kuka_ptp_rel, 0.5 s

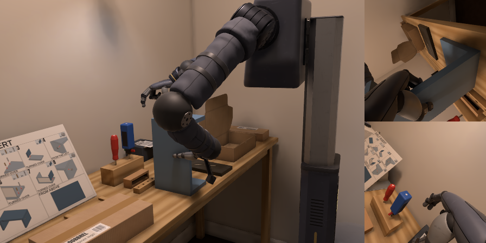R joints 69 49 -91 108 28 -39 64, 581 -117 282, 22 19 -96, 89 37 27, 72, tips 15 3 124, 24 90 125, 7 91 126, -10 40 66, -22 39 60. L joints 35 51 -108 114 -73 -44 28, 370 89 150, 96 -10 -26, 14 98 14, 10, tips 15 -32 124, 22 -58 125, 6 -56 125, -12 -54 121, -27 -55 110. Torso joints 848. Base. Camera -181 1201 569, 42 -88 -23, -91 -42 -4

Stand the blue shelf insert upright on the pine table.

R: PTP_REL {A1 16.80, A2 19.65, A3 -22.23, A4 12.83, A5 19.15, A6 26.87, A7 -34.46}
R: GRIP(72.8)
L: PTP_REL {A1 0.09, A2 0.09, A3 0.03, A4 0.16, A5 0.17, A6 0.07, A7 -0.11}
L: GRIP(0.0)
SET_torso({t1 -1.0})
